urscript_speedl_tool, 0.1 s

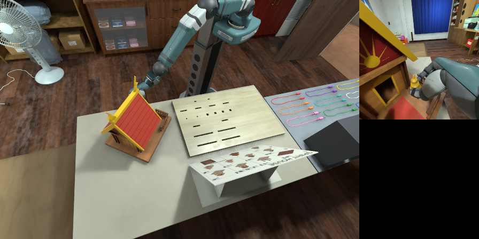R -174 696 515, -3 71 -71, -100 -1 3, 13, tips 16 26 124, 15 64 126, 6 45 63. Base. Camera 1588, 7 84 54, 100 -8 0

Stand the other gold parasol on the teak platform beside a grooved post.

speedl(in_tool([0.000, 0.000, 0.000, 0.00, 0.00, 0.00]), a=5)
rq_move(179)
set_thumb([0.000, -0.019, -0.001])
set_index([0.001, 0.021, -0.002])
set_middle([0.000, -0.030, 0.020])
set_base([0.000, 0.000, 0.00])
